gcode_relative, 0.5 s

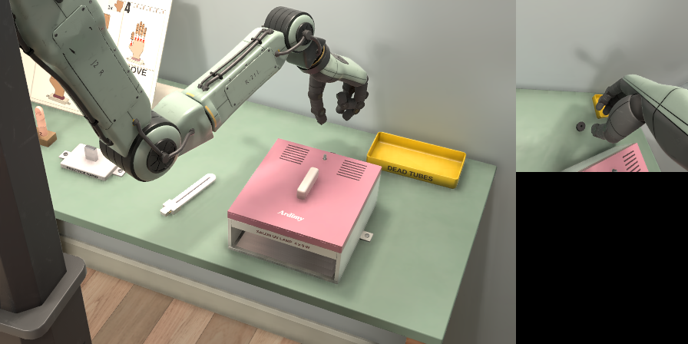R 628 -269 132, 1 0 -100, 74 -67 1, 31, tips 20 31 149, 31 81 150, 8 82 150, -13 48 79. Base. Camera -609 -530 1017, 73 25 -64, 33 -94 1

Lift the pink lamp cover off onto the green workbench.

G91 G1 X-66.4 Y-2.4 Z17.0 A-0.3 B0.2 C-19.1 S31.5
